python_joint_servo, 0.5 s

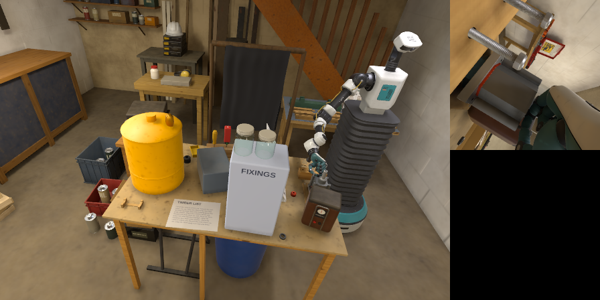R joints 19 36 72 84 -24 -137, 628 -491 135, 85 -49 -21, 48 87 -6, 0, tips 18 38 106, 19 51 108, 7 45 63, -10 43 56, -22 42 51. Torso joints 410. Base. Camera 1765 -914 1038, -82 -7 -57, -12 99 5
arm.servo_j([0.324, 0.623, 1.254, 1.469, -0.415, -2.396])
arm.gripper.move(0.000)
arm.move_thumb(0.018, 0.038, 0.106)
arm.move_index(0.019, 0.051, 0.108)
arm.move_middle(0.007, 0.045, 0.063)
arm.move_ring(-0.010, 0.043, 0.056)
arm.move_little(-0.022, 0.042, 0.051)
torso.move(0.410)
base.move(0.000, 0.000, 0.000)

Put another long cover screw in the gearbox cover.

arm.servo_j([0.323, 0.623, 1.255, 1.468, -0.415, -2.395])
arm.gripper.move(0.010)
arm.move_thumb(0.017, 0.029, 0.106)
arm.move_index(0.017, 0.064, 0.108)
arm.move_middle(0.007, 0.043, 0.070)
arm.move_ring(-0.010, 0.042, 0.061)
arm.move_little(-0.021, 0.039, 0.056)
